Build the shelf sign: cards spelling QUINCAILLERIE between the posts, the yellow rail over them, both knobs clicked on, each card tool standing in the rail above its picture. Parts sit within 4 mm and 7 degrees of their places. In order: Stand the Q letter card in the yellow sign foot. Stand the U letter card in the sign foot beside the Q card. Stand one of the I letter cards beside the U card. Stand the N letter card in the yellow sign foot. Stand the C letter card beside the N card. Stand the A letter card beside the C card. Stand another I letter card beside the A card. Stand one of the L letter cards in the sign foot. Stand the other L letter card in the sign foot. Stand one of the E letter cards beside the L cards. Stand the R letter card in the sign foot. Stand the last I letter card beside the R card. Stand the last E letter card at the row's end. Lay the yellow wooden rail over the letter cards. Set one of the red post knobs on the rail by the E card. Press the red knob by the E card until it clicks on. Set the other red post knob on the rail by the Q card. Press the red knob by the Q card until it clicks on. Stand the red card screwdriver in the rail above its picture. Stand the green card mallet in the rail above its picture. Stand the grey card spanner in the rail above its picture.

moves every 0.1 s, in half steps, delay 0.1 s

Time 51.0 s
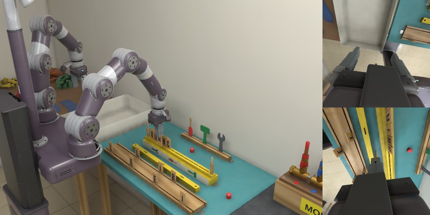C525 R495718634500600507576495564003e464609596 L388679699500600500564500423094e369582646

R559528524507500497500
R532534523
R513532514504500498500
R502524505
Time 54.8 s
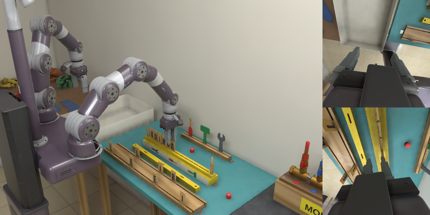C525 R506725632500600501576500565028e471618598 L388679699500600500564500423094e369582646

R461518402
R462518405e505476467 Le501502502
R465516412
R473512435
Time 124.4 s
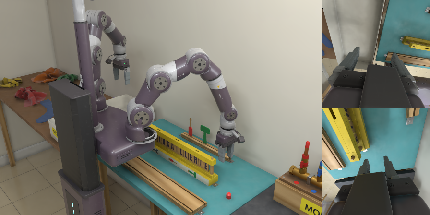C525 R567726590499600501577500564044e533608585 L442679724500600500564500423094e423582671

R497548400499498498500
R498556407
R498560418
R500550445
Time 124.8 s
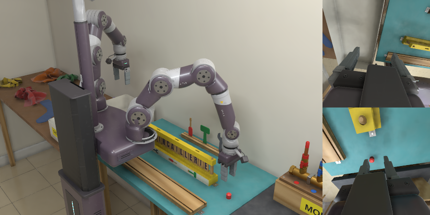C525 R567736569499600502576500565044e538616571 L442679724500600500564500423094e423582671

R500536470
R499522487
R497512497
R498504501
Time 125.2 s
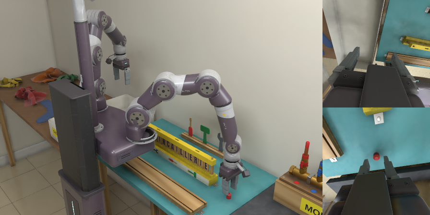C525 R567745561499600501576500565044e541623565 L442679724500600500564500423094e423582671

R498500501500500500500
hold
hold
hold
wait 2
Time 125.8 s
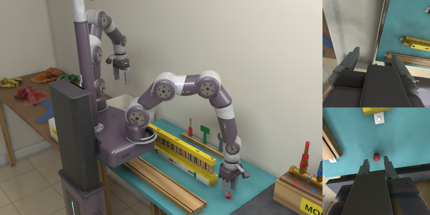C525 R567746562499600501576500565044e542624565 L442679724500600500564500423094e423582671

R498498501
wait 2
R497514503
R497528503
R499530503
R498522501
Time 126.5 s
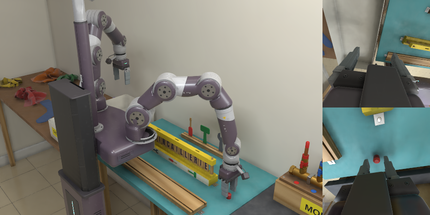C525 R567749562499600501576500565044e543626566 L442679724500600500564500423094e423582671

R498512501
R498506501
R498502501
hold
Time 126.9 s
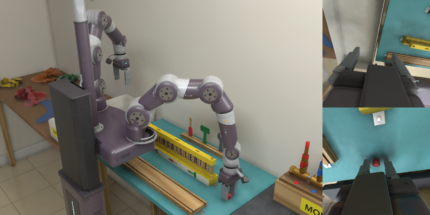C525 R567752562499600501576500565044e544629566 L442679724500600500564500423094e423582671

hold
R497498499500500500460
R497498499500500500460
R497498499500500500460
hold
R500496500499500498465
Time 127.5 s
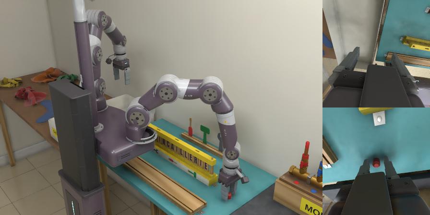C525 R567753562499600501576500565035e544630566 L442679724500600500564500423094e423582671

hold
R498494501
R495478502
R494454505
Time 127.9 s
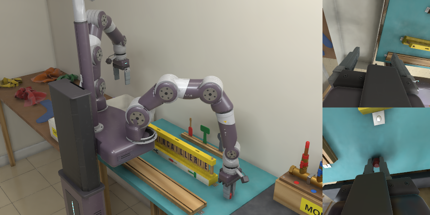C525 R567752562500600501576500565021e544629566 L442679724500600500564500423094e423582671

R488428516
R480412529
R471408543
R467412554
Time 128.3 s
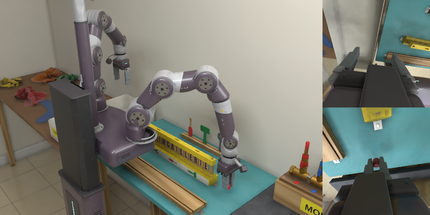C525 R565739566500600500576500565021e539617569 L442679724500600500564500423094e423582671

R462418563
R459424566
R458432567502502504500
R460444564
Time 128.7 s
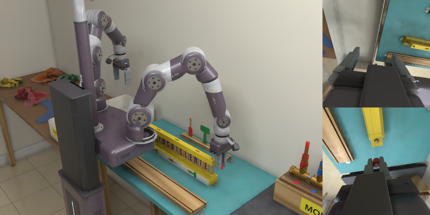C525 R558722578500600500576500565021e527602578 L442679724500600500564500423094e423582671

R469470549
R480492533
R491506515
R498508505
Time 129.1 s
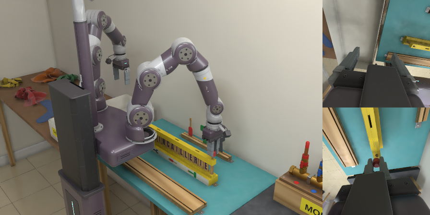C525 R551715588499600500577501564021e520596583 L442679725500600500564500423094e423582671

hold
hold
hold
hold
hold
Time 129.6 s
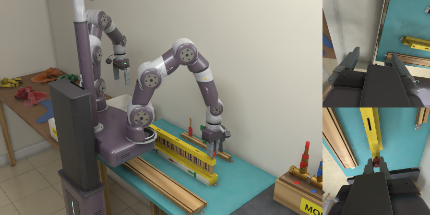C525 R551716589499600501577501564021e521597584 L442679724500600500564500423094e423582671

R498506501
R497514503
R497518503
R498516501
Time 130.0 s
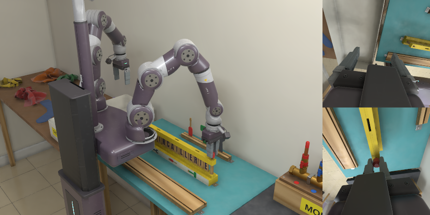C525 R551718590499600501576501564021e522598584 L442679724500600500564500423094e423582671

R497512499
R499506498500500500511
hold
hold
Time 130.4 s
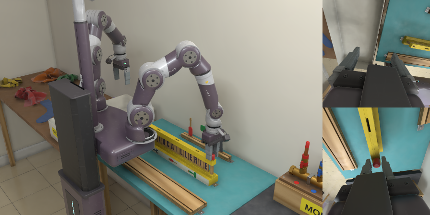C525 R551721590499600500576501564032e523600585 L442679724500600500564500423094e423582671

hold
R497496499
R497488499
R499478498
R499474498
R497474497
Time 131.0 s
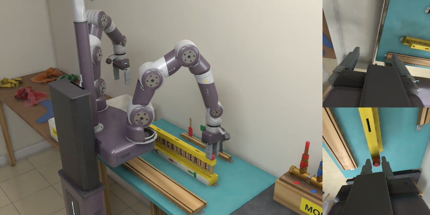C525 R551718589499600500576501564032e522598584 L442679724500600500564500423094e423582671

R498482496
R499490498
hold
hold
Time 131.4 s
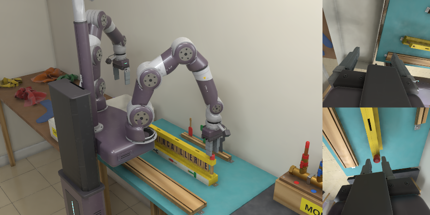C525 R551715589499600500576501564032e520596584 L442679724500600500564500423094e423582671

R500500500500500500468
hold
hold
hold
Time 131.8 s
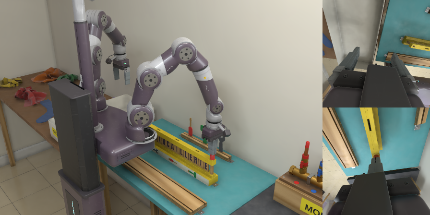C525 R551715589499600500577501564000e520596584 L442679724500600500564500423094e423582671

hold
R497504499
R497510499
R499512498
R499514498
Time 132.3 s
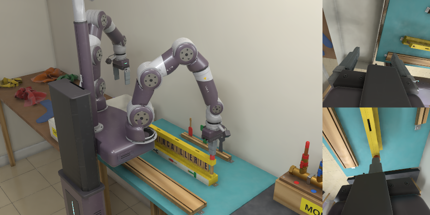C525 R551716589499600500576501564000e520597584 L442679724500600500564500423094e423582671

R499520498
R499526498
hold
hold
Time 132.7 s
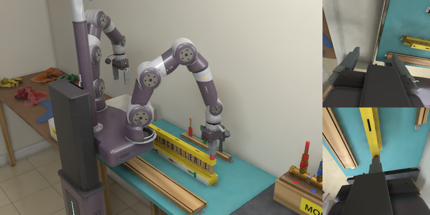C525 R551716589499600500577500564000e521597584 L441679725501600500564500423094e423582671

hold
R499508498
R499496498501500502531
R499492498
hold
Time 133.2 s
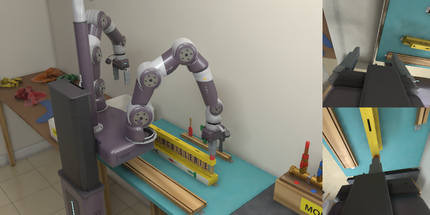C525 R551716589499600500576501564009e520597584 L442679724500600500564500423094e423582671

hold
hold
R497508499
R499520498
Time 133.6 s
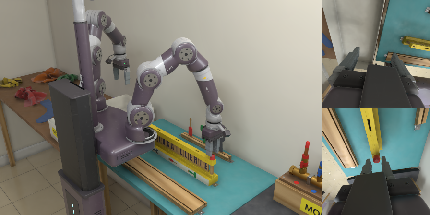C525 R551715589499600501576501564031e520596584 L442679724500600500564500423094e423582671

R499524498
R499522498
R497514499
hold
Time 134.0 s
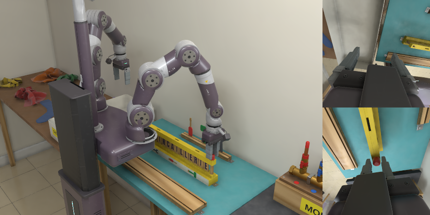C525 R551720589498600501576501564031e523599584 L442679724500600500564500423094e423582671

hold
R497498499499500498497
R497498499499500498496
hold
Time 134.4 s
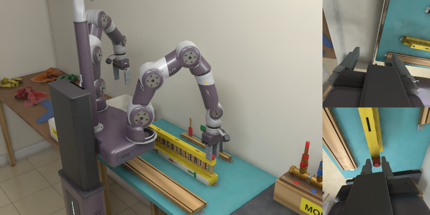C525 R551721589499600500577501564028e523600585 L442679724500600500564500423094e423582671

R499498498500498500497
hold
R500500500500500500497
R498500501
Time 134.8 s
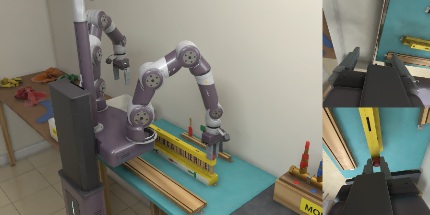C525 R551720589499600500576500565024e523600585 L442679724500600500564500423094e423582671

hold
R497498499
R497494499
R497492499
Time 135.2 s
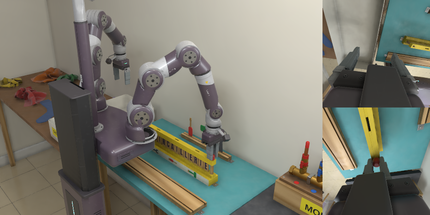C525 R551720589499600500576500565022e523600585 L442679724500600500564500423094e423582671

R497490499
R497488499
hold
hold
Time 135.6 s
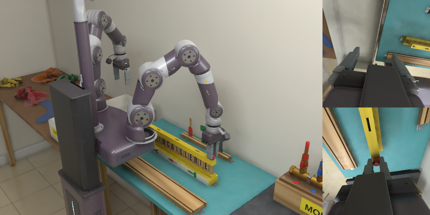C525 R551719589499600500576500565022e522599585 L442679724500600500564500423094e423582671

hold
hold
R498498501500500500516
R498496501
R497478503
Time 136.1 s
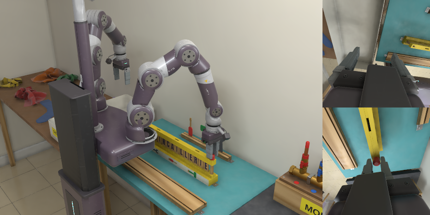C525 R551719589499600500576501565038e522599585 L442679724500600500564500423094e423582671

R495462509
R489462534
R483474560
R479498581
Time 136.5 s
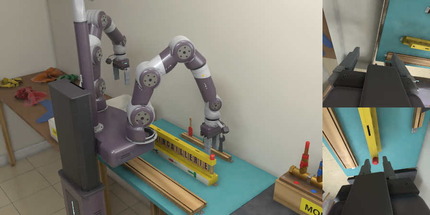C525 R550713594500600500576500565038e518595586 L442679724500600500564500423094e423582671

R474520595500500500503
R474536599
R474540599503500501500
R472542595
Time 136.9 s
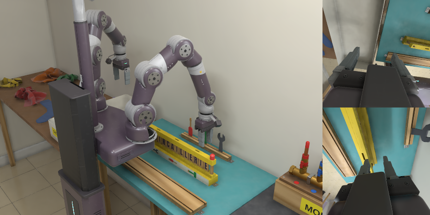C525 R545717613500600499576501565041e517597597 L442679725500600500564500423094e423582671

R472544595
R474546595
R474548595
R475550592
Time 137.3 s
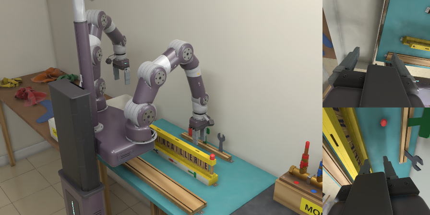C525 R540726633499600499576501565041e518605612 L442679725500600500564500423094e423582671

R476554589
R477558580
R480560568
R487550545
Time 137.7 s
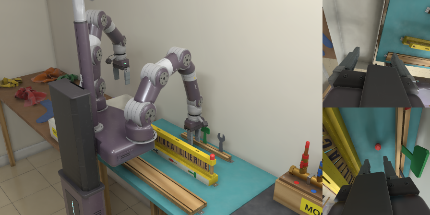C525 R536738651499600499576501565041e517616626 L442679725500600500564500423094e423582671

R493536523
R497522508
R498514501
hold
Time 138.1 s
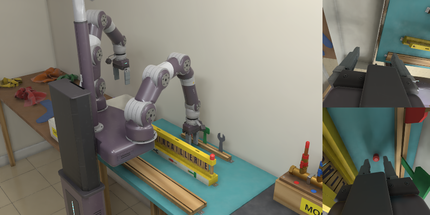C525 R535745656499600500576501565041e517624632 L442679725500600500564500423094e423582671

R499500498502500499500
hold
hold
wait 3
R500500496
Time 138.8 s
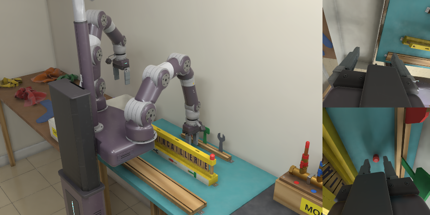C525 R535745656500600500576500565041e517625632 L442679725500600500564500423094e423582671

hold
hold
hold
R501514497
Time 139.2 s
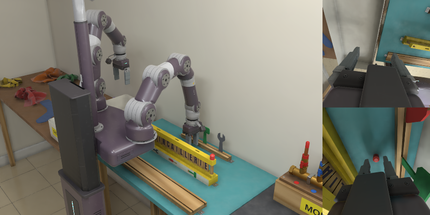C525 R535746656500600500576500565041e517625632 L442679725500600500564500423094e423582671

R501528497
R500530496
R500524496
R500516496
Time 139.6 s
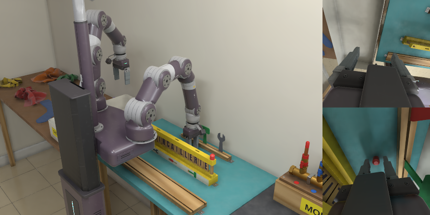C525 R535751655499600500576500565041e518629633 L442679725500600500564500423094e423582671

R499510498
hold
hold
hold
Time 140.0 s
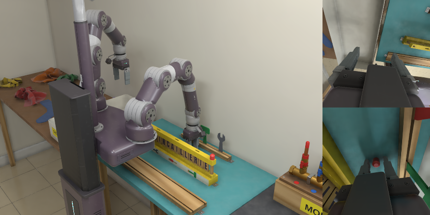C525 R535753655500600500576500565041e519631633 L442679725500600500564500423094e423582671

R499498498500502500460
hold
R501498497500500500500
hold
R495486498
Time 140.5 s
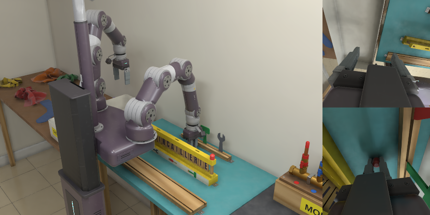C525 R535753655500600500577500564021e519631633 L442679725500600500564500423094e423582671

R487466501
R471444509
R449428518
R430424525
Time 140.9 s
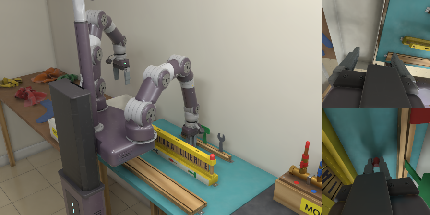C525 R533747656500600500577500564021e516626633 L442679725500600500564500423094e423582671

R419426529
R414432532
R411436531
R411440531
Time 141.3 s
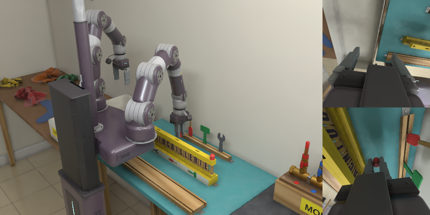C525 R517732662501600500577499564021e502613632 L442679725500600500564500423094e423582671

R409442532
R405444533
R405448533
R405456533500500504500
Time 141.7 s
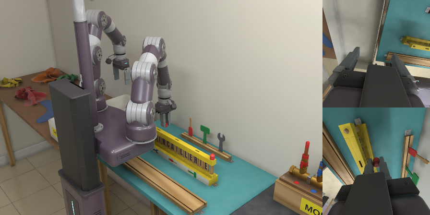C525 R498720669501600500577499564021e489605631 L442679725500600500564500423094e423582671

R407468533
R423484528
R448506516
R473516508
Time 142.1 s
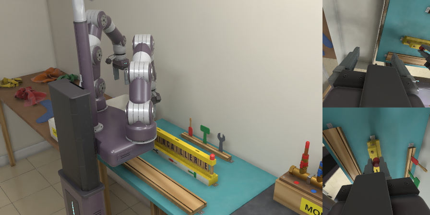C525 R480713676500600500577500564021e479603631 L442679725500600500564500423094e423582671

R489514500
R497508499
hold
hold
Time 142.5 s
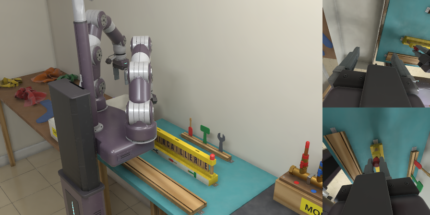C525 R477716677499600500577501564021e477605633 L442679725500600500564500423094e423582671

hold
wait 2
R501506497
R503512497
R503516497
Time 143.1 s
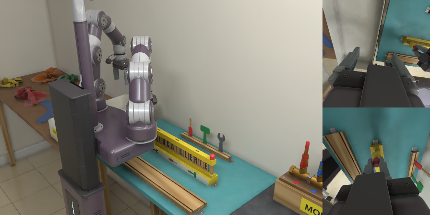C525 R477717677499600500577501564021e477605634 L442679725500600500564500423094e423582671

R501518497
R499512498
R499506498502498499511
hold
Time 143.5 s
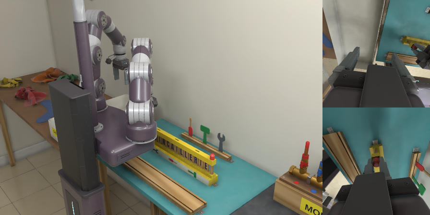C525 R477720677499600500577501564023e477607635 L442679725500600500564500423094e423582671

R498500496500500500500
hold
R501496497
R501488497
R499478498
